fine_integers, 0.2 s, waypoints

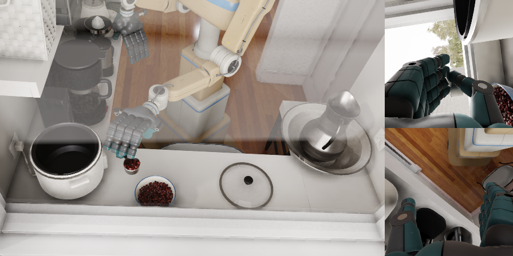R 305 -242 42, 0 0 -100, 0 100 0, 156, tips 0 -96 181, 43 93 184, 14 93 184, -14 93 184, -43 93 184. L 772 343 215, 92 40 0, -4 11 -99, 0, tips 0 11 177, 43 -8 183, 14 -8 183, -14 -8 183, -43 -8 183. Camera 1168 919 1166, -51 -40 -76, -72 69 12
30495,-24188,4236,7,-31395,28,15640,0,-9582,18063,4273,9286,18368,1424,9286,18367,-1424,9286,18368,-4273,9286,18367,77238,34271,21513,-13095,9686,-8147,0,0,1150,17706,4273,-843,18276,1424,-847,18278,-1424,-848,18278,-4273,-838,18274

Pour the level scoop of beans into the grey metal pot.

30511,-24166,4248,10,-31408,19,15640,0,-9581,18064,4273,9284,18368,1424,9284,18368,-1424,9284,18368,-4273,9284,18368,79248,30822,24944,-12892,10723,-8753,0,0,-528,16935,4273,23,17914,1424,16,17917,-1424,23,17913,-4273,27,17912
